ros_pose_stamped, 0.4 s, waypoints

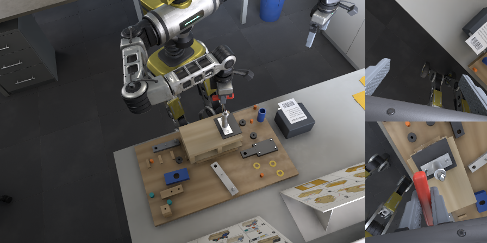R 382 -91 265, 0 0 -100, 82 -57 0, 16. L 431 363 310, 1 0 -100, 17 -99 0, 110. Base. Camera 833 -533 1109, -47 27 -84, 62 78 -10
right_pose: {position: {x: 0.3822, y: -0.0911, z: 0.2652}, orientation: {x: -0.885, y: -0.465, z: -0.001, w: 0.001}}
right_gripper: {position: 0.0156}
left_pose: {position: {x: 0.4310, y: 0.3635, z: 0.3098}, orientation: {x: 0.996, y: 0.085, z: 0.004, w: 0.001}}
left_gripper: {position: 0.1100}
base: {forward: 0.0000, left: 0.0000, turn_left: 0.000}

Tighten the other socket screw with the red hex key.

right_pose: {position: {x: 0.3823, y: -0.0911, z: 0.2656}, orientation: {x: -0.589, y: -0.808, z: -0.001, w: 0.001}}
right_gripper: {position: 0.0110}
left_pose: {position: {x: 0.4309, y: 0.3635, z: 0.3096}, orientation: {x: 0.996, y: 0.085, z: 0.004, w: 0.001}}
